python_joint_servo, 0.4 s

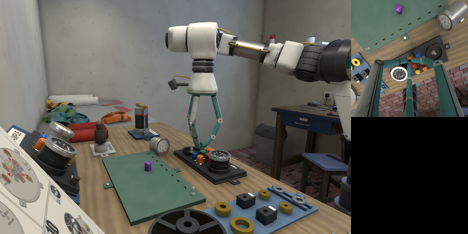R joints 117 45 -111 105 -77 82 13, 501 -151 928, 1 -1 -100, -74 -68 0, 9, tips 0 -11 199, 10 6 199, -9 5 199. Torso joints 280. Camera 746 386 1126, -30 -93 -20, -95 30 1
arm.servo_j([2.047, 0.793, -1.932, 1.826, -1.351, 1.429, 0.225])
arm.gripper.move(0.009)
arm.move_thumb(0.000, -0.011, 0.199)
arm.move_index(0.010, 0.006, 0.199)
arm.move_middle(-0.009, 0.005, 0.199)
torso.move(0.280)

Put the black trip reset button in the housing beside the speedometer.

arm.servo_j([2.068, 0.697, -1.892, 2.042, -1.329, 1.391, 0.530])
arm.gripper.move(0.000)
arm.move_thumb(0.000, -0.006, 0.198)
arm.move_index(0.003, 0.002, 0.197)
arm.move_middle(-0.003, 0.002, 0.197)
torso.move(0.279)
